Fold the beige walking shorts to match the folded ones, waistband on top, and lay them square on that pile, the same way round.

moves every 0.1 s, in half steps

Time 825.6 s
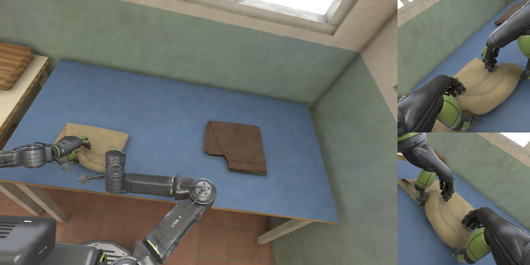C554 R449738363485597521482476595060t515509624i521584626m504585625r487584622l472586609e538691319 L418738372516598515461520410060t515491625i521416625m504415625r488415622l472413609e326699325

R500496500497500501500 L502498501497500501500
R499496502496500500500
R501498503494500499500 L502496501496498500500
R499498502494500499500 L501496503496498500500
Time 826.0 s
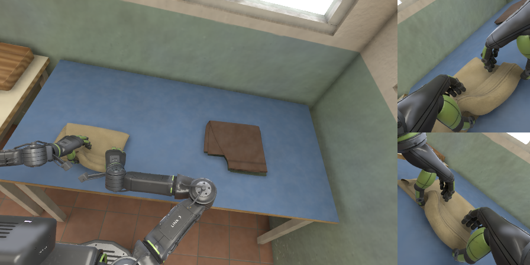C554 R449738363485597518481479596060t515509624i521584625m504585625r487584622l472586609e538690319 L419738372515598512462517409060t515491624i521416626m504415625r488415622l472413609e327698326

R499496502496500500500 L501496503496500500500
R499496502494500499500 L502496501496500500500
R501496503494500499500 L502496501496498500500
R499498502494500499500 L502496501495498502500
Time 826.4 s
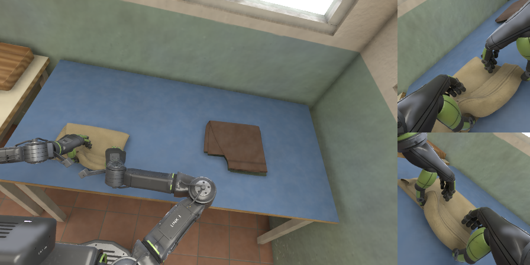C554 R449737364486598514481484597060t515509624i521584625m504585625r487584622l472586609e537689319 L419737373515598509462514408060t515491624i521416626m504415625r488415622l472413609e328698326

R500498500494500499500 L501496503
R499496502496500500500 L501498503496500500500
R499496502496500500500 L502498501496500500500
R499498502494500499500 L502496501495498502500
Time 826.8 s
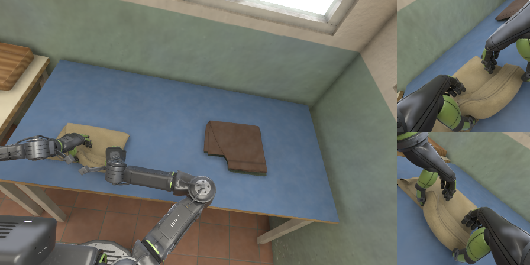C554 R449737364486599509481488598060t515509624i521584625m504585625r487584622l472586609e536688320 L419737374514599505462510408060t515491624i521416626m504415625r488415622l472413609e329697327

R499496502494500499500 L499496502495498502500
R499496502494500499500 L501498503496500500500
R501498503496500500500 L502498501496500500500
R501498503496500500500 L502496501496498500500
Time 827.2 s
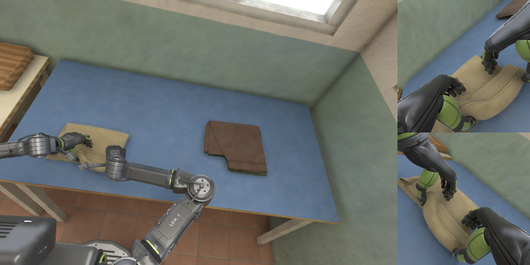C554 R449737365486599505481493598060t515509624i521584625m504585625r487584622l472586609e536687321 L419737374514599501463506407060t515491624i521416626m504415625r488415622l472413609e330696328

R500498500494500499500 L502496501496498500500
R499496502494500499500 L502496501
L500498500497500501500
hold
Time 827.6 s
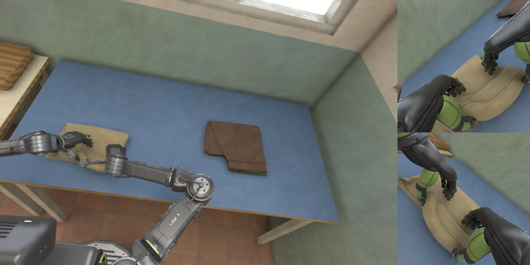C554 R449737366487599501481497598060t515509624i521584625m504585625r487584622l472586609e535686321 L419737375513599498464503407060t515491624i521416626m504415625r488415622l472413609e331696329

hold
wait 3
L498500499
hold
hold
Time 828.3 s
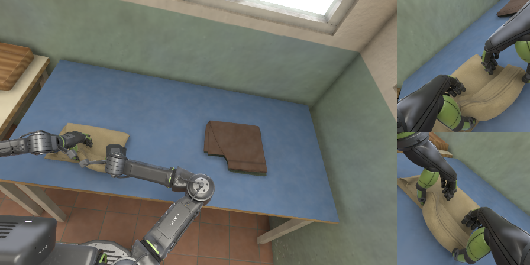C554 R449737366487599501481497598060t515509624i521584625m504585625r487584622l472586609e535686321 L419737375513599498464503407060t515491624i521416626m504415625r488415622l472413609e331696329

L501498498
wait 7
R499500497497498501500 L501500498
R500502496496498500500 L499502497496502500500
R501502494494500499500 L498504495493502501500
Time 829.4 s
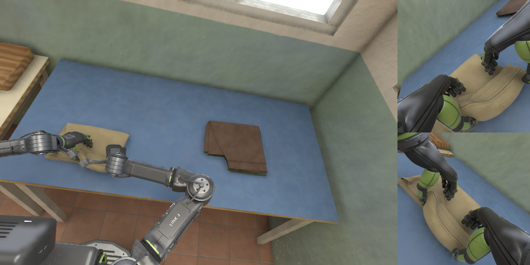C554 R449738365486599499480498598060t515509624i521584625m504585625r487584622l472586609e535687321 L419738375513599497463502407060t515491624i521416626m504415625r488415622l472413609e331696329

R499502493493498501500 L500502491491504500500
R500500491490498502500 L500502487491504500500
R500500487488498501500 L500500487491502500500
R499498484491498500500 L498500481490502502500
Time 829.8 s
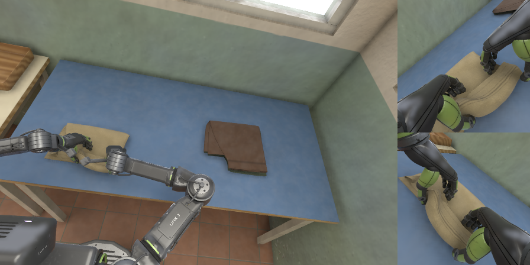C554 R449738363486599491479506598060t515509624i521584625m504585625r487584622l472586609e535686321 L419739372513599490461495408060t515491624i521416626m504415625r488415622l472413609e331696329

R498498481491500500500 L499498475490502502500
R500498478491500500500 L499496470491500500500
R500496473491500500500 L498496468491500500500
R500496473491500500500 L499496466491500500500
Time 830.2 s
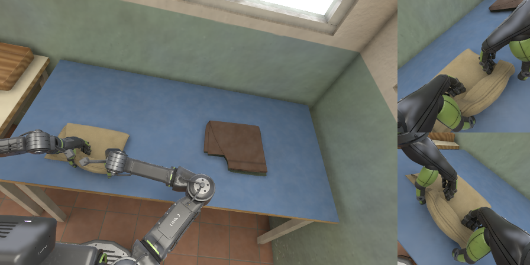C554 R449738358486598485479512597060t515509624i521584625m504585625r487584622l472586609e535686321 L419738366512598483461488409060t515491624i521416626m504415625r488415622l472413609e330696328

R498496472491500500500 L500494464491500500500
R500496473491500500500 L500496464491500500500e493488496
R499498475491500500500e501492498 L499498466491500500500e496490496
R499498475493500501500e501490498 L498498468490500502500
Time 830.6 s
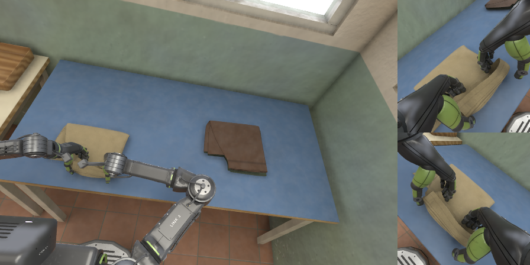C554 R448738352486596478479519596060t515509624i521584625m504585625r487584622l472586609e536685320 L418738358512596476461482410060t515491624i521416626m504415625r488415622l472413609e329694328

R498498477493500501500e503500499 L498498472493500501500m500501500
R501500485e500504500 L499500479496500500500
L499498493
R499500497
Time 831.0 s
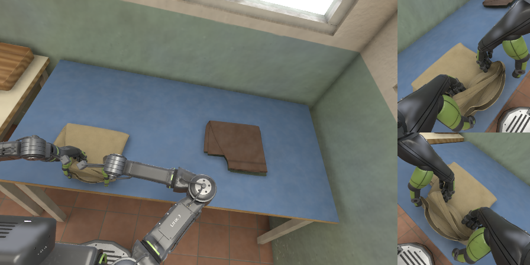C554 R448738349485596475479522595060t515509624i521584625m504585625r487584622l472586609e536685320 L418738354512595473461479410060t515491624i521416626m504416625r488415622l472413609e328694327

hold
hold
R501498498 L501498498
R502498492498500499500 L500498491497500501500
R500498482496500500500 L499500479496500500500
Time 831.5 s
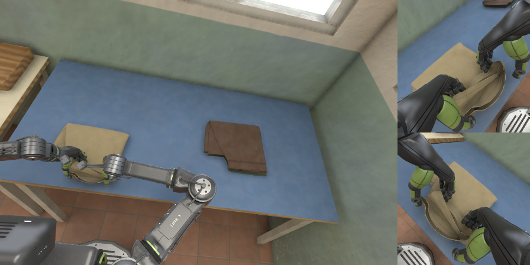C554 R448738349486596474479523595060t515509624i521584625m504585625r487584622l472586609e536685320 L418738354511595472461478411060t515491624i521416626m504416625r488415622l472413609e328694327

R499498475493500501500 L499500470494500499500
R499498475493500501500 L498498468493500501500
R499500475493500501500 L498498468493500501500
R500500473 L500498469494500499500
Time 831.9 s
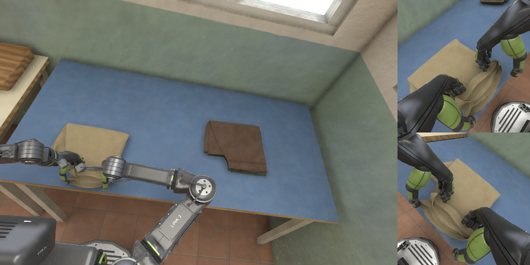C554 R448738343485594469479527594060t515509624i521584625m504585625r487584622l472586609e536685320 L417738347511594467461474412060t515491624i521416626m504416625r488415622l472413609e327694326

R498498472496500500500 L500500469496500500500
R498498472496500500500 L497498470496500500500
R498498472496500500500 L497498470496500500500
R500498473496500500500 L497498470497500501500
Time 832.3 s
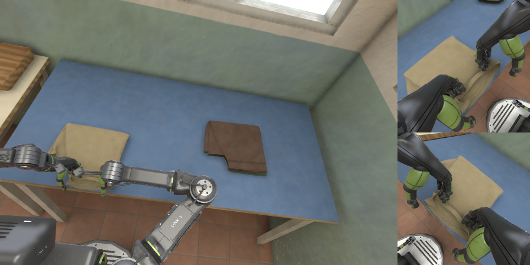C554 R447738338485593466479530593060t515509624i521584625m504585625r487585622l472586609e537685320 L417738341511593464461471413060t515491624i521416626m504416625r488415622l472413609e326694325

R499498475 L499500470497500501500
R500498478497500501500 L500500473496500500500
R499498479 L500500478
R499500484497500501500 L500498482497500501500
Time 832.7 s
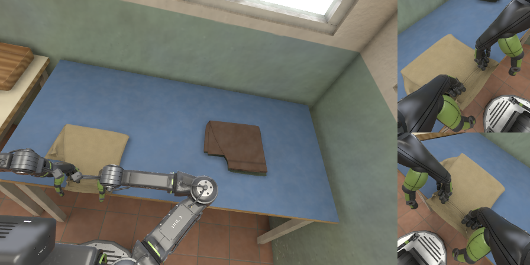C554 R447738333484592465479532592060t515509624i521584625m504585625r487585622l472586609e537685319 L417738336511592462461469413060t515491624i521416626m504416625r488415622l472413609e325694325

R498500490498500499500 L500498487r500501500
R500498496 L499500493
L499500497
Rm501499500 Li501500500
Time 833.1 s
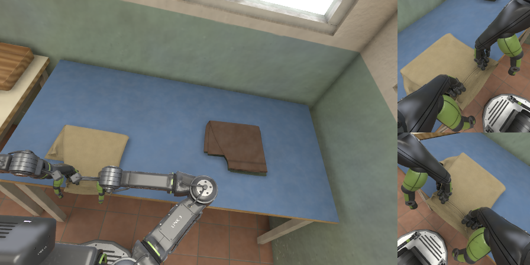C554 R447738332485592464479533592060t515509624i521584625m504585625r487585622l472586609e537685319 L416738334511592462461468413060t515491624i521416626m504416625r488415622l472413609e325694325

hold
R501498494 L499498493
R499498484497500501500 L499498484497500501500
R500498478496500500500 L499498479496500500500
R501498476 L498498477
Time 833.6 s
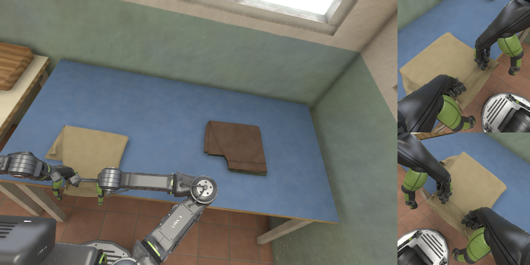C554 R447738329485591462479534592060t515509624i521584625m505584625r487585622l472586609e537685319 L416738332511591460461467414060t515491624i522416626m504415625r488415622l472413609e325694324

R500496478497500501500m499500500 L498498477497500501500i499500499
R498496477497500501500 L498498477496500500500i499500500
R500498482 L499498484
R500498491498500499500 L500498491
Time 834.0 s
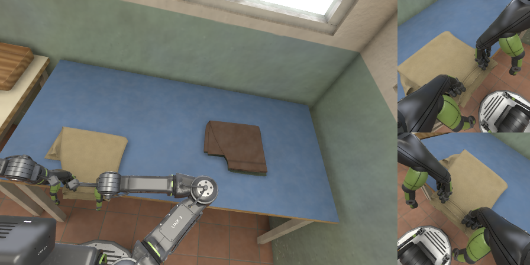C554 R447737325484591461479535591060t515509624i521584625m504584625r487585622l472586609e537685319 L416738327511590458461465415060t515491624i521416625m504416625r488415622l472413609e324694324

hold
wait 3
Lr499500499
Rt500499500i500501500m500501500r500501500l500501500 Lt500501500i500499500m500499500r499499499l500499500
R501492498t500490500i500510500m500510500r500510500l501507498 L499494497t500510500i501489500m500490500r500489500l500493499
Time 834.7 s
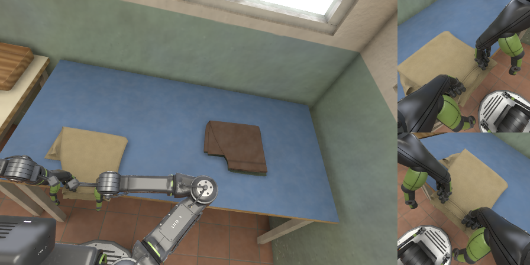C554 R447737325485590460479536591060t515509624i521584625m504584625r487585622l472587609e537685319 L416738327511590458461465415060t515491624i521416626m504416625r487416621l472413609e324694324

R501484498502500501500e502484496 L499484497502500501500i501487499
R500478500l500505498 L500476500i500491499l501496499
R500472500504500500500l500504499 L499472502504500500500i500499500l500497499
R501472503505500498500l500502499 L498472504504500500500
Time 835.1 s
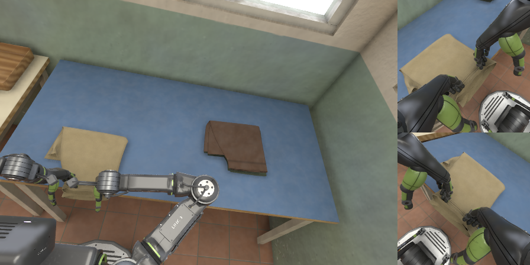C554 R447733325484591462479535591079t515500624i521594626m504594625r487594622l473594607e537681319 L416734327511591460461466414080t515500624i521404625m504406625r487405621l473406607e324692324

R500476504505500498500 L497476505506500501500l500498499
R501482516507502499500 L496482518508498502500
R501486534510502498500l500501500 L493486532508496502500
R501488552511502496500 L491488549511496501500e494488495
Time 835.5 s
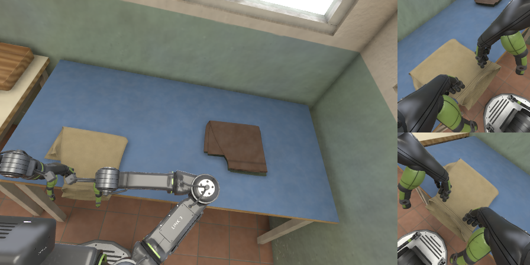C554 R447729329485593467480530593080t515499624i521594625m504594625r487595622l473596607e537679319 L415730332511593465463471412080t515501624i521405625m504406625r487405621l473406608e324690324

R501490565511502496500 L488490565513496502500
R501492574512504499500 L488492574512494504500
R501494583512504499500 L487492581512494504500
R501496583511502496500 L486494582513496502500
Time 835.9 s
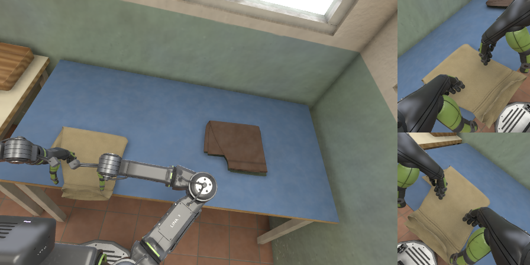C554 R447728346486596475483523596080t515499624i521594625m504594625r487595622l473596607e535679320 L412728349510596473467478408080t515501624i521405625m504406625r487405621l473407608e324689324

R502496581513502497500 L484496581513496502500
R502498577513504497500e484494510 L487498576511494501500
R500498572511504496500e480494513 L487498572510494503500
R500500567511504496500 L487500567512494504500
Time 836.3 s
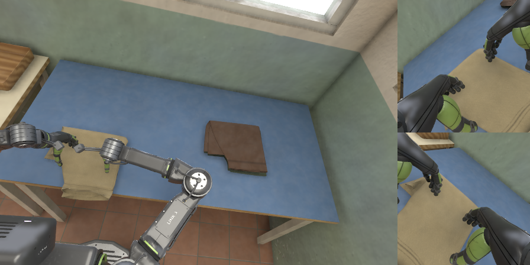C554 R448728364489598483485515598080t515499624i521594625m504594625r487595622l473596607e530679323 L409728367509598481470485406080t515501624i521405625m504406625r487405621l473407608e326690325

R500502567510504498500 L490502566512494504500
R502506568510504498500 L489506568510494503500e514500512
R503508566511504496500 L486506569510494503500e514500512
R502508563511502496500 L488506565510494503500e514504512
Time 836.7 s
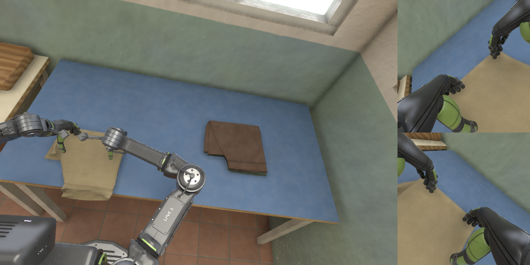C554 R448729380491599490489509599080t515499624i521594625m504594625r487595622l473596607e526680327 L406729383508599489475491404080t515501624i521405625m504406625r487405621l473407608e329690328

R500508558508502497500 L489510559510494503500e516506512
R501508552508504497500 L490508551508494502500
R502508546508504497500 L491506545508494502500
R502506537 L493506537
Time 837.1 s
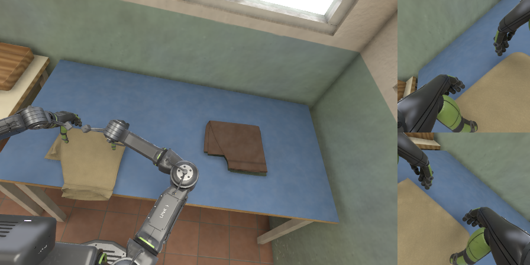C554 R448731393493600496491504599080t515499624i521594625m504594625r487595622l473596607e521682330 L404732395507600495479496402080t515501624i521405625m504406625r487405621l473407608e332691330

R502504528504500500500 L495506529506498501500
R501502516504500500500 L496502516
L500500504
hold
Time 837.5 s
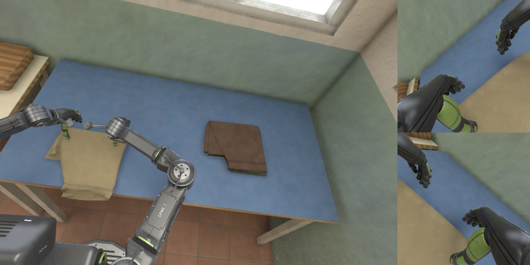C554 R449732397493600498491502600080t515499624i521594625m504594625r487595622l473596607e519683330 L403733400507600497480498402080t515501624i521405625m504406625r487405621l473407608e334692331

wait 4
L501496498
R501498498
hold
hold
R499502497t500495500i500505500m500505500r500505500l500504498 L502502496t500505500i500495500m500495500r500495500l499494497
R498506495 L503506495
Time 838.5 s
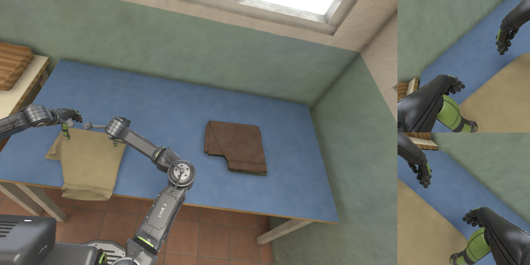C554 R449733397493600498491502600082t515498624i521595626m504595625r487596622l473596606e519683330 L403733400507600497480499402083t515502624i521404626m504405625r487404622l473406607e334692331

R500512491502500501500 L502512492m500496500
R500516491l499502499 L501516489503500499500
R498520490503500499500 L501518489
R495520487503500499500 L501520489502500501500
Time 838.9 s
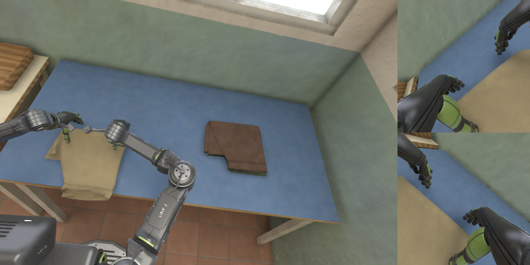C554 R448737396493600499491500600090t515494624i521599625m504599625r487599622l472598606e520685330 L403737398507600498480500402090t515506624i521400625m504401625r487400621l473404607e332694330

R497520487 L501518489502498501500
R498518490502500501500 L501516489503498499500
R499514493 L502512492503500499500
R500508496502500501500 L503508495
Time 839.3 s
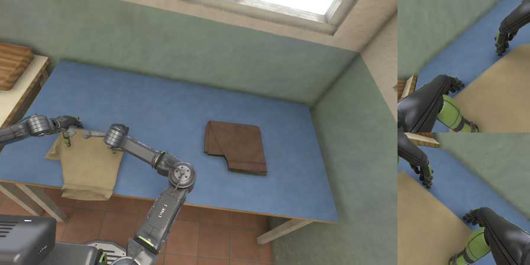C554 R447741394493600500491499600090t515494624i521599625m504599625r487599622l472598606e520687330 L403741396507600500481501402090t515506624i521400625m504401625r487400621l473404607e331696329

R501504503 L501504503
R503500513 L501500512
R502500519 L502500519
R502500519 L501500521
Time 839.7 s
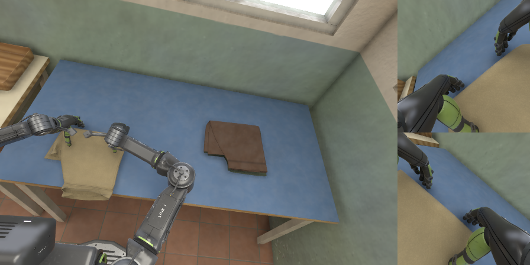C554 R448741396493600500491499600091t515492624i521599625m504599625r487599622l472598606e519687331 L403741399507600500481501402092t515507624i521400625m504401625r487400621l473404607e333697330

R500498518t500502501 L502498519t500498501
R502498519t500503501 L503498517t500497501e510494507
R502498519t500504501 L502498519
R501498516t500505501 L501498516502500501500t500496501
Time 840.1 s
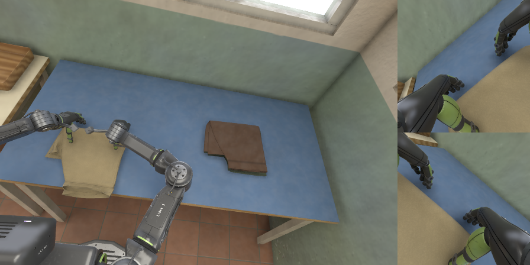C554 R448741400493600500491499600092t515492624i521599625m504599625r487599622l472598606e517688332 L404741403507600500481501402092t515508624i521400625m504401625r487400621l473404607e335696332

R502498510 L500498509t500495501
hold
R501500498t500504501
Lt500496501
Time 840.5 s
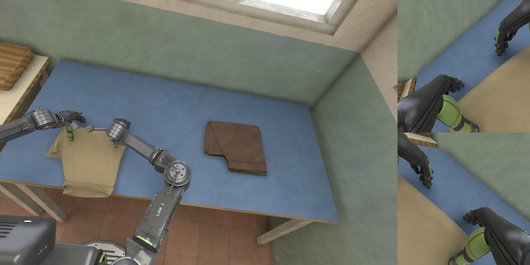C554 R448741402493600500491499600090t515494625i521599625m504599625r487599622l472598606e517688332 L404741404507600500481501402090t515506624i521400625m504401625r487400621l473404606e336696332

R501498498t500507500i500494500m500494500r500494500l500494503 Lt500492501i500506500m500506500r500506500l500506502
R501492498t500512500i500488500m500488500r500488500l500489503 L501494498t500488500i500512500m500512500r500512500l500512503
R501486498i500489500m500488500r500488500l500488503 L501486498i500511500m500512500r500512500l500513502
R502480496t500511500i500489500m500488500r500488500l500488501 L502480496t500491500i500511500m500512500r500512500l499509500
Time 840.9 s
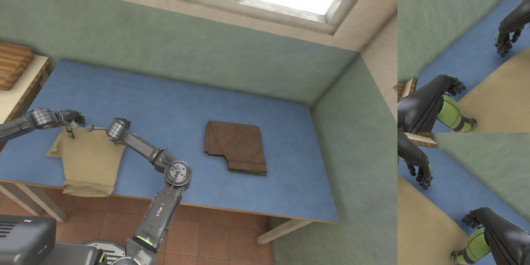C554 R448740402493600501491499600067t515505625i521587626m504587625r487587622l473583611e517687332 L404740404507600500481501402067t515495625i521412626m504413625r487412621l473419611e336695332

R501476494t500510500i500489500m500488500r500488500 L504476493t500490500i500511500m500512500r500512500
R499474488t500510500i500489500m500488500r500488500 L504472488t500490500i500511500m500512500r500512500l499507499
R499474484t500510500i500488500m500488500r500488500l500495499 L505472485t500491500i500512500m500512500r500512500l500509499
R500476478502500501500t500510500i500487500m500488500r500488500l500491499 L506478479501504498500t500490500i500513500m500512500r500512500l500510500
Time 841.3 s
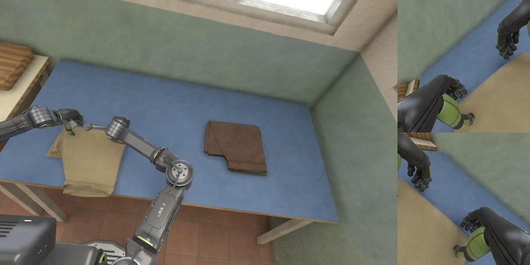C554 R448735399493600501491498600040t515517625i521572626m504572626r487572622l473576610e518685331 L405735402507600500480502402041t515484625i521427626m504428626r487428622l472429609e335693332

R501480471501498503500t500510500i500487500m500488500r500488500l500490499 L508482470500506496500t500490500i500513500m500512500r500512500l500505500
R501484458500496504500t500511500i500494500m500494500r500494500l500490500 L511484456500508496500t500489500i500506500m500506500r500505500l500505500
R500486446500496504500t500506500m500499500r500496500l500494500 L515486447499508497500t500491500i500503500r500505500l500504500
R499488439500496504500t500511497i500492498m501496499 L517488439499508497500t500490497i499507498m500504499e478492485
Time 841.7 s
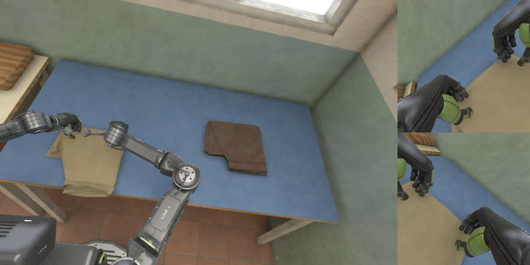C554 R447732390490599502489497599021t515528625i521564626m504564626r487563622l473564609e523683328 L407732392510600500475502403020t515472625i521436626m504436626r487437622l472435609e331693329

R499488435500496504500t500505500i500497500m500498500 L520488432500510496500t500495500i500503500m500502500
R501490431500496504500t501510497i499494498m500497498 L519490431500510496500t500490497i500506498m500503499
R499492430500496504500t502520493i499490497m500494498 L519494431500508496500t502480493i500510497m500505498
R500494433t499498501i500502501m500500501 L518496433499508497500t500501500i500498500m500499500
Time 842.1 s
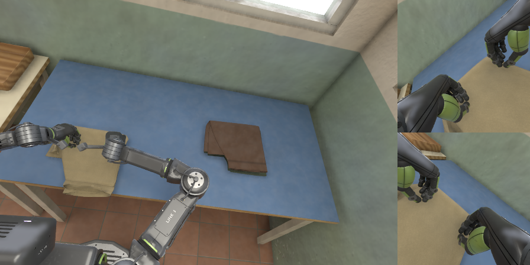C554 R447730375486599502486496599000t516543620i520554623m504558624r487562622l473564609e530683324 L411730377513599500468504405000t516456620i521446623m504442624r487438622l472436609e326692326

R500498437499496502500 L517498435497508496500t499508503m500498501
R499500435498496504500m500503501 L518500433497508496500i500494502
R498504432498496504500t500496501 L518502433499508497500
R498506428499496502500i500501500e514496489 L519504431499508497500e495498493
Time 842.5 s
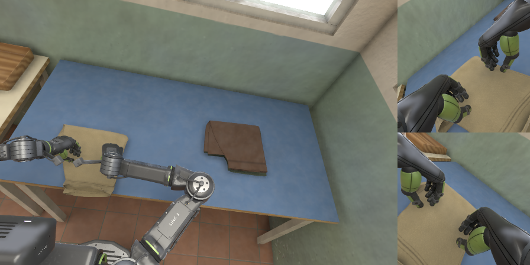C554 R446731360484599501483496599013t515533624i521561626m504561625r487562622l473564609e534683321 L415731362515599498463504407014t515467624i521439626m504439625r487438622l472436609e324693323

R500508428499496502500 L519506429499508497500
R499508435 L518508433498508499500
R498512441499498502500 L514512440498508499500
R499514453499496502500 L511512454499508497500
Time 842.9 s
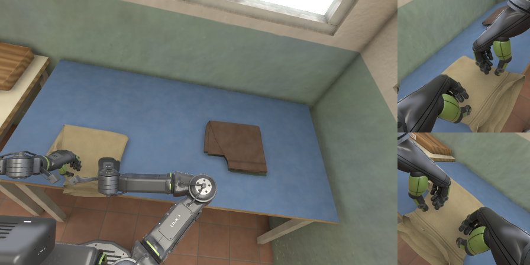C554 R446733347483599501481496598014t515533624i521561626m504561625r487562622l473564609e536683320 L418733349516599497457504410014t515467624i521439626m504439625r487438622l472436609e323694323

R500514464499496502500 L508514466499506497500
R500514478 L506516479
R500516487 L504516487500502500500
R499518493 L502516492
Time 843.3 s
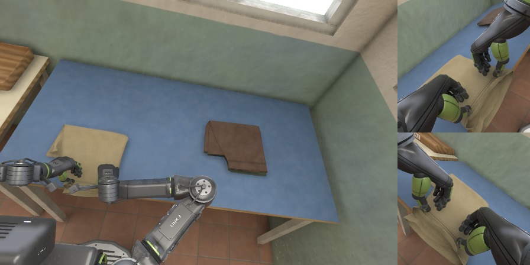C554 R446737343482598500480496598014t515533624i521561626m504561625r487562622l473564609e537686320 L419737345517598496455504411014t515467624i521439626m504439625r487438622l472436609e323697322

R500520496 L501518494
R500518496 L500518496
R500516496 L502516496
R500512496 L502514496
